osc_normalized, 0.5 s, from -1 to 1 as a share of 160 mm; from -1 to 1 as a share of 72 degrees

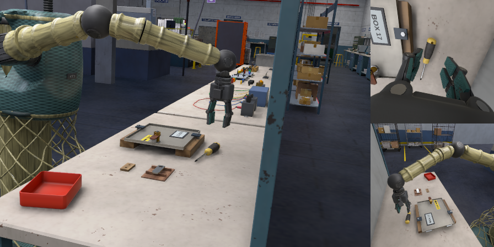R 954 26 132, -1 0 -100, 100 2 -1, 54. Camera 1506 -1291 466, -45 86 -24, 87 48 7

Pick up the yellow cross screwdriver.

[-0.004, 0.003, -0.099, 0.000, 0.000, 0.000, 0.04]
